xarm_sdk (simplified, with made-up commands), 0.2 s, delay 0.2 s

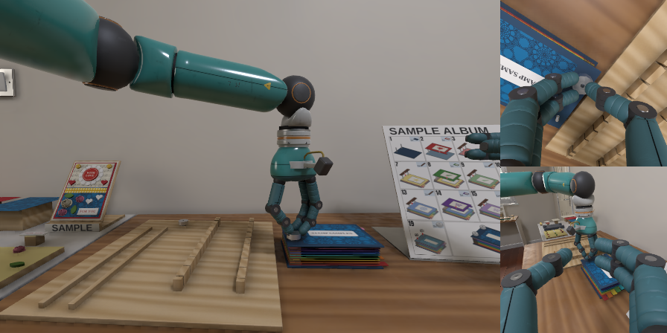R 631 -15 214, -21 98 0, 98 21 0, 26, tips 0 -22 145, 12 21 147, -12 21 146. L 577 245 68, 1 -1 -100, -89 45 -1, 6, tips 0 10 143, 12 -14 146, -12 -13 145. Base. Head 36 4. Camera 172 53 212, 81 58 -8, 58 -81 0
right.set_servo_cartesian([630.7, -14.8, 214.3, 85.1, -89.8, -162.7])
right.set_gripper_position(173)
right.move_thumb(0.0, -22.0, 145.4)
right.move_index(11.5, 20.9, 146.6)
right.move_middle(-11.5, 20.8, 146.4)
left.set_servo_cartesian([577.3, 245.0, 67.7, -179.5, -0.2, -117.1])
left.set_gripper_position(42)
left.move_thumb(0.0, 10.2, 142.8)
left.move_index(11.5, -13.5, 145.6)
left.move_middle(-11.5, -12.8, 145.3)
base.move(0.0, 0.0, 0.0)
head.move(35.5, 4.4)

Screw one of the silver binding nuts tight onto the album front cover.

right.set_servo_cartesian([631.5, -14.3, 213.8, 88.3, -89.8, -165.9])
right.set_gripper_position(175)
right.move_thumb(0.0, -22.1, 145.4)
right.move_index(11.5, 20.6, 146.6)
right.move_middle(-11.5, 20.9, 146.3)
left.set_servo_cartesian([576.2, 246.0, 69.4, -179.8, -0.2, -114.8])
left.set_gripper_position(204)
left.move_thumb(0.0, 25.4, 145.7)
left.move_index(11.5, -24.6, 146.5)
left.move_middle(-11.5, -24.8, 146.3)
base.move(0.2, 0.2, 0.0)
